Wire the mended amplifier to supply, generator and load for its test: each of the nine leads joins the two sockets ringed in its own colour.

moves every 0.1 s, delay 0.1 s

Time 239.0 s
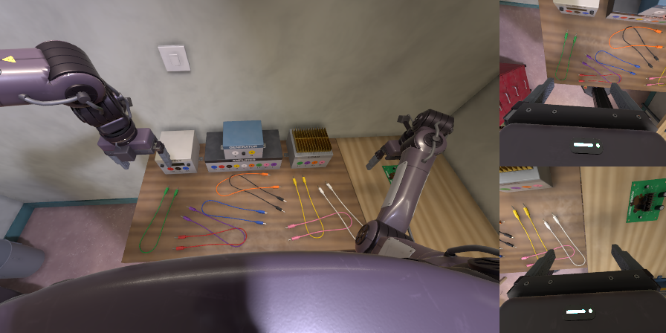C558 R621652347500600500600500507110e574616270 L425619325500600500600500507110e385519269

hold
hold
hold
hold
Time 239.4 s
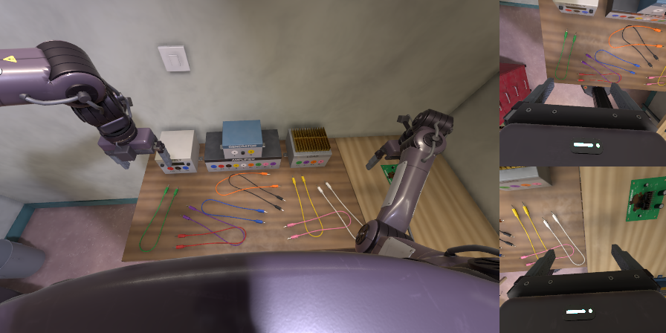C558 R620651349500600500600500507110e573616274 L425619327500600500600500507110e384519272

hold
hold
hold
hold
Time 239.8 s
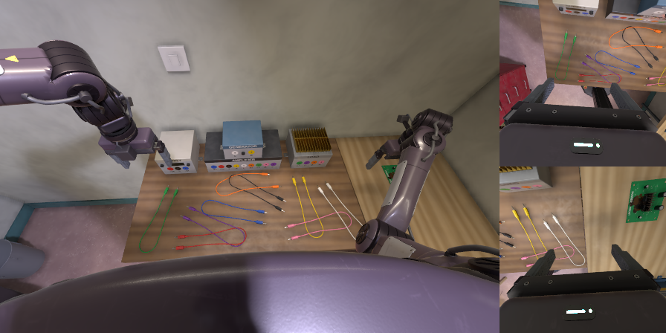C558 R621652348500600500600500507110e574615272 L425619326500600500600500507110e385519271

hold
R500502500 L500503500
R500508500e501507502 L500509500e502509503
R500514500e501516502 L499515499e501516502
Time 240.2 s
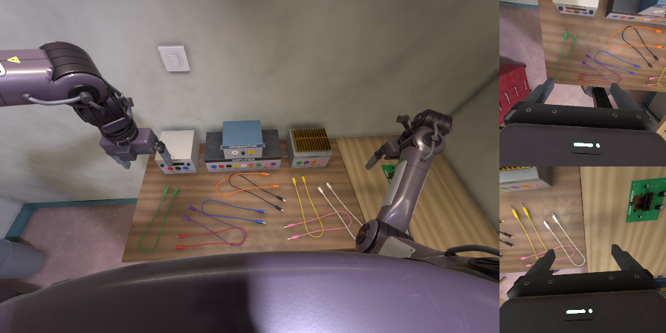C558 R621652349500600500600500507110e574615273 L425620327500600500600500507110e384519272

R499520499e501520501 L499520498e501521502
R500523499e500520501 L500523498e502521504
R500523498e500520501 L500523498e502521504
R500520499e501519501 L500521499e502521503
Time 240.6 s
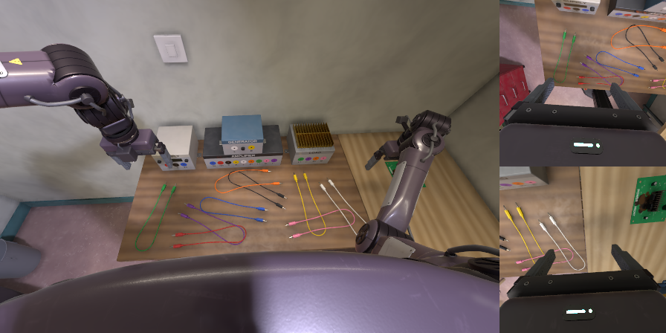C558 R621653349500600500600500507110e574614273 L425621326500600500600500507110e384518272

R500519499e501519501 L500519499e501520503
R500519499e501519502 L500519499e502520502
R499519499e500520502 L500519499e502520502
R499520499e500520502 L500520499e502521503
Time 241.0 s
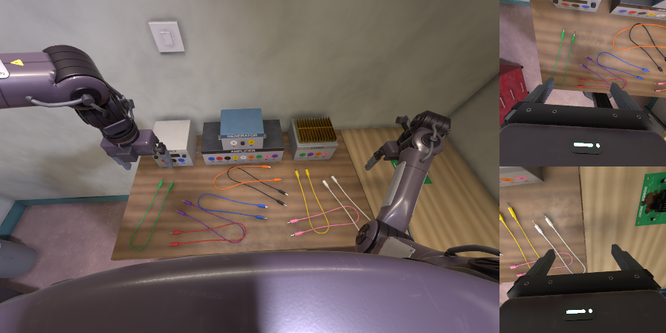C558 R621653349500600500600500507110e574614273 L425621327500600500600500507110e385518272

R500520499e501519501 L499520499e501521502
R500518499e501519501 L499519499e501520502
R500519499e501519501 L500519498e502520502
R500519499e501519502 L500519498e502520502
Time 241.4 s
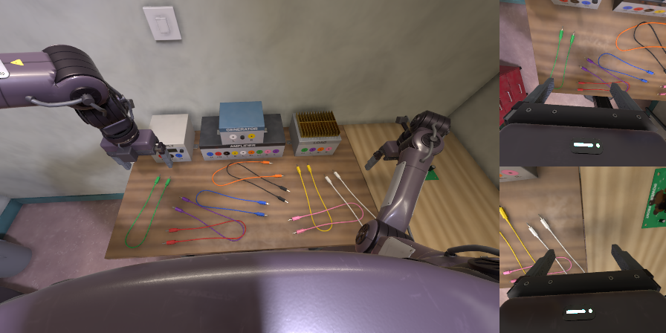C558 R621653349500600500600500507110e574614273 L425621327500600500600500507110e384518272

R500519499e501519501 L500519499e502520502
R499516499e501519502 L500517499e501519502
R499511499e501517502 L500511499e501516500
R500504499 L499504499
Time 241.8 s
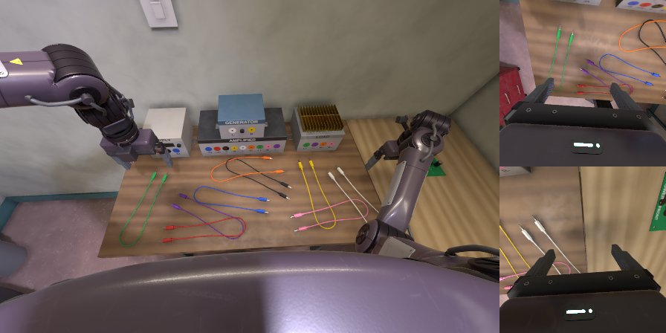C558 R620652349500600500600500507110e574614273 L425620327500600500600500507110e384518272

hold
hold
hold
hold
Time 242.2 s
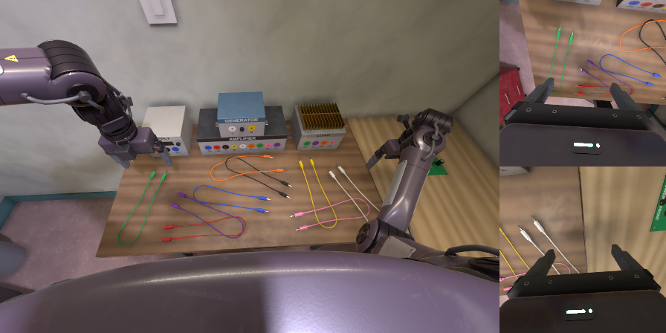C558 R621651349500600500600500507110e574615273 L425619327500600500600500507110e384519272

L492501497504502500460
L482501494508504500460
L476501491511506499460
L472501490514507499460
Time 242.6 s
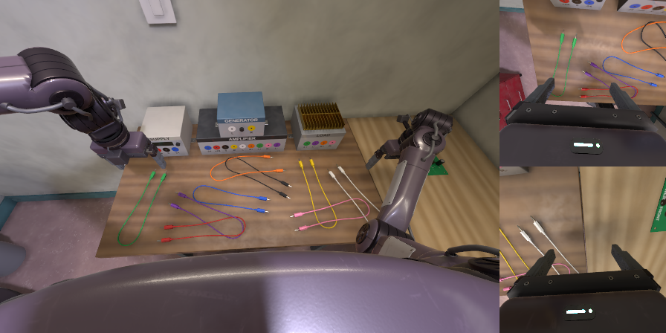C558 R620652349500600500600500507110e574615273 L420619325500600508600500503100e380521266

L471501490515508500460
L471501491514508500460
L476501492513507499462
L481501493511506498500
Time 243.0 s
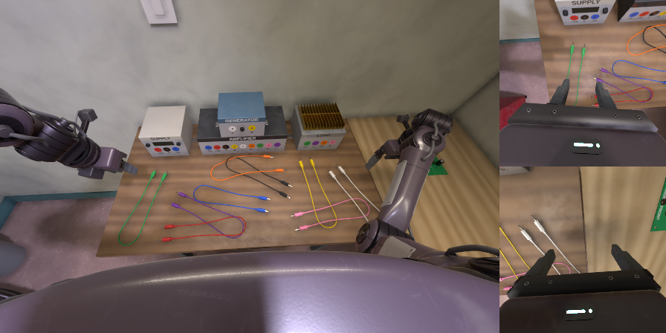C558 R621652349500600500600500507110e574615273 L408620322503596529600500491043e369539242

L481501493511506498500e510570456
L477502492513507498500e519557452
L473503489514507498500e524542449
L472503489514507498500e526531453
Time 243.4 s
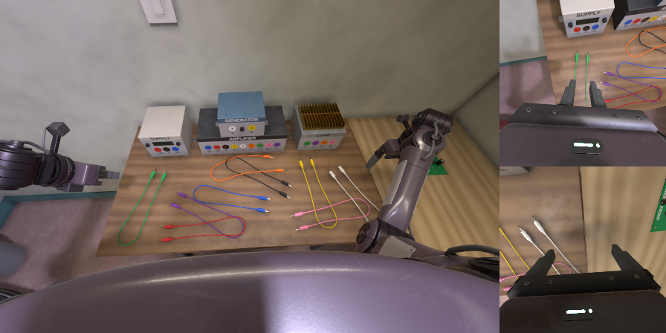C558 R621651349500600500600500507110e574615273 L398620319511588546598499480026e373571219

L473503489514508497500e527525463
R500500499 L474504491514508496500
L477506492513507497500
L481506493510505497500
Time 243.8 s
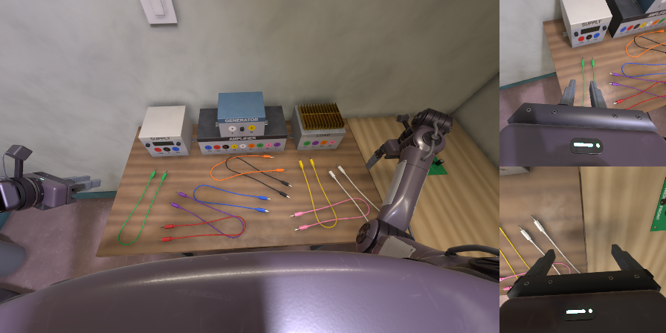C558 R621651349500600500600500507110e574615274 L386623315521576561595499469026e386583202

L486504494507504498500
L494502496504502499500
L499500498
hold
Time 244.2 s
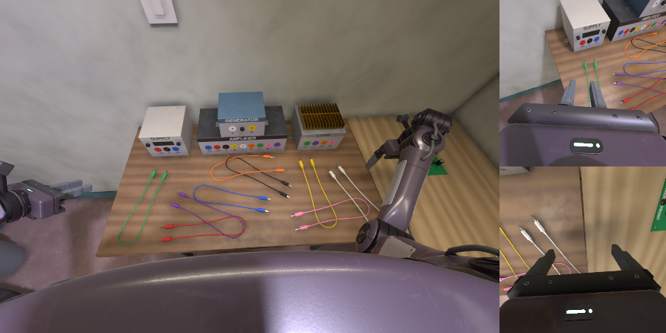C558 R621651349500600500600500507110e574615274 L382624313526569567593500464026e391587198

hold
hold
hold
L501499499
hold
L501499499
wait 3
R501498500500499499500
R502496502501496497500
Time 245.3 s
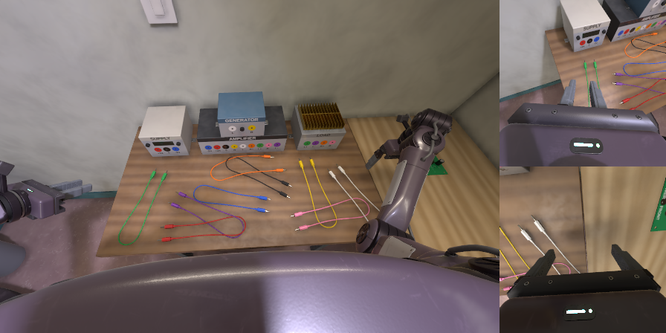C558 R621652349500600500600500507110e574615274 L382624313526570567593500464026e391587198

R504493505501493495500
R505490508501490493500
R506487511501486491500
R506485514501483489500
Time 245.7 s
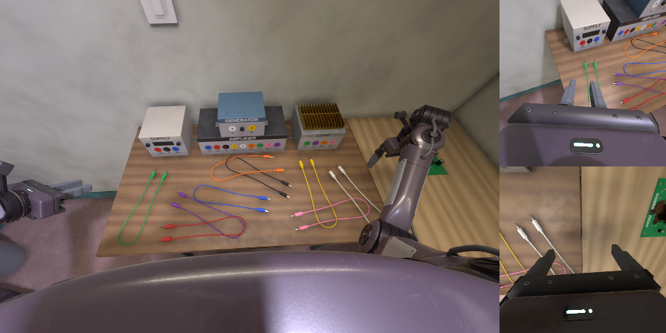C558 R622649352507600502598492517110e576615273 L382624313526570567593500464026e391587198

R505483516500480487500
R503481518499476485500
R500480519498473484500
R497481521497470482500
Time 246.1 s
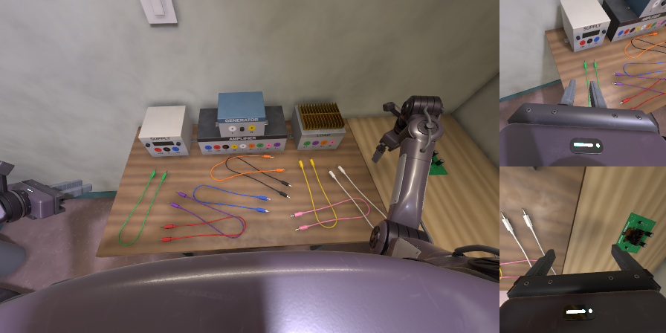C558 R624641359526596507585474546110e582613273 L382624313526570567593500464026e391587198

R493482522497469481500
R490483522497469480500
R487484523498471480500
R484486523502475481500
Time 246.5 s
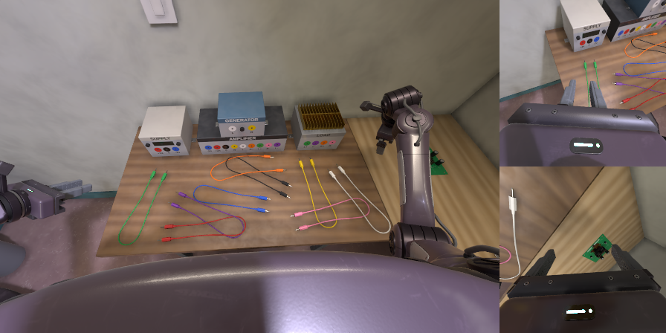C558 R620633369547586520544457579110e590610271 L382624313526570567593500464026e391587198

R480489522506478482500e529482492
R477493520509481485500e530479491
R476496517513482490500e531474493
R479495516517485497500e532469493
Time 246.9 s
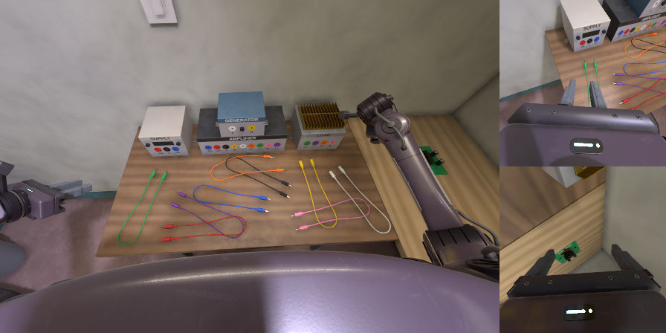C558 R611629379558568544502445583110e603601268 L382624313526570567593500464026e391587198

R484491515521489505500e530465493
R487485514524491513500e529461492
R488484509522491518500e527459491
R489488502518492521500e524458489
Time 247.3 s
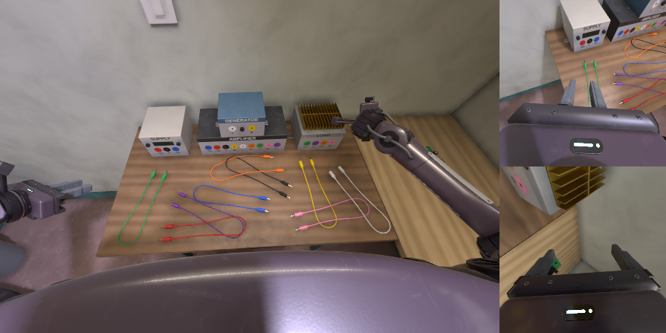C558 R603625386545553572491422562110e617586265 L382624313526570567593500464026e391587198

R491493494514492524500e520457488
R493498486509492525500e517455486
R495502478503494526500e513457485
R498504472499496526500e510458484
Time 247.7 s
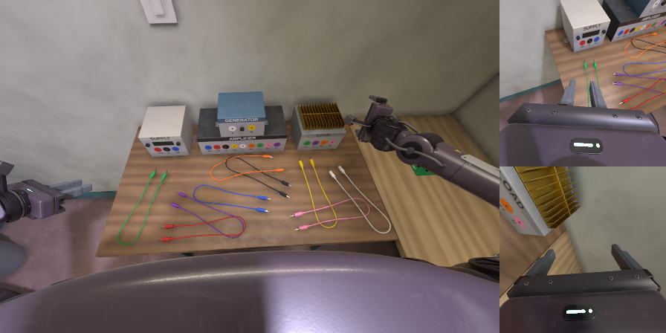C558 R599622384518547586514412545110e627566260 L382624313526570567593500464026e390587198

R501507467496497526500
R504506463494499526500
R505506459491501526500
R506504458490503525500e498466483
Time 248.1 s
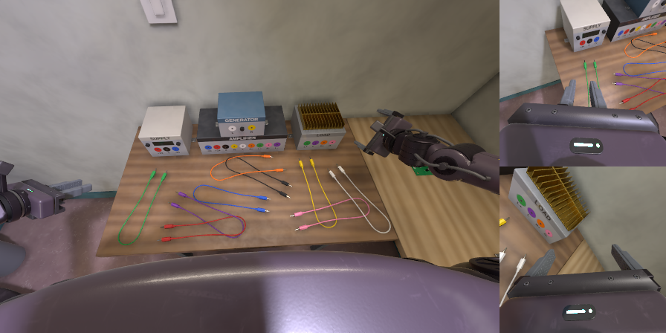C558 R599625370494554584545427551110e630547252 L382624313526570567593500464026e390587198

R507503458489504523500e497472480
R507501458489505522500
R507500459488506520500
R506498463489507518500
